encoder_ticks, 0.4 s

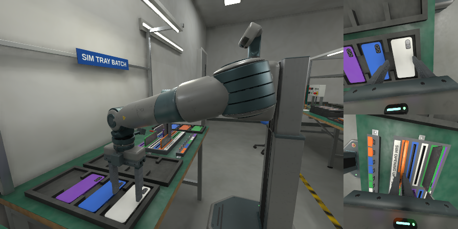R joints 78 2 -85 92 -102 95 -1, 531 120 873, 0 0 -100, 100 0 0, 8. L joints 81 86 -95 98 87 -74 -77, 470 628 840, 3 0 -100, -100 -1 -3, 84. Torso joints 683. Base. Camera 152 997 1193, 37 -91 -19, -93 -37 -2
2934,2066,1082,3093,884,3127,2035,8,2965,3024,967,3162,3036,1207,1170,84,683,0,0,2048

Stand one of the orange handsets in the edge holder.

2934,2065,1081,3091,884,3126,2034,19,2960,3021,965,3159,3034,1214,1172,84,683,0,0,2048
